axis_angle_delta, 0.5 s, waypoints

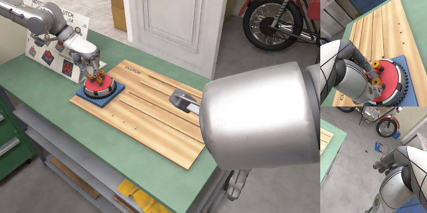R 534 -319 304, 0 0 -100, 100 0 0, 104, tips 9 -10 133, 25 112 135, 7 113 135, -11 113 131. L 558 341 95, 0 1 -100, -58 81 1, 5, tips 16 -36 134, 17 -65 136, 7 -48 68, -11 -47 60. Camera 283 -391 659, 45 55 -71, 76 -65 -2

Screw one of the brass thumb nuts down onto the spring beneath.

right position: 0.1 0.2 0.0; rotation: -0.47 0.87 0.13 0.1
left position: 0.0 0.0 0.0; rotation: -0.01 0.01 -1.00 42.5; gripper: 0.0; thumb: 0.1 -0.5 -0.2; index: 0.1 0.6 -0.2; middle: 0.0 0.0 0.0; ring: 0.0 0.0 0.0
